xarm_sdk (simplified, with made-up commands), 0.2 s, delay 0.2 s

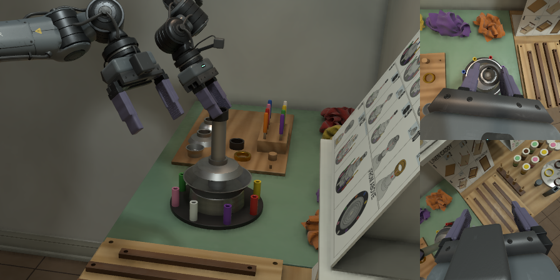R 371 -335 1197, 56 -32 -77, -50 -87 0, 94. L 436 -9 1107, 60 -16 -78, -26 -97 0, 45. Camera 635 -1253 1561, -16 91 -39, 98 19 2
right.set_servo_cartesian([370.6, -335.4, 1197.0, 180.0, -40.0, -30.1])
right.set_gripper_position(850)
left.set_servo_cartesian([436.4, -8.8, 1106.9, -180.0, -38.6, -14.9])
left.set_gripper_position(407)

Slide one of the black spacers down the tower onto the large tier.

right.set_servo_cartesian([370.7, -335.5, 1197.0, 180.0, -40.1, -30.1])
left.set_servo_cartesian([437.3, -9.0, 1099.3, -180.0, -38.6, -14.9])
left.set_gripper_position(317)
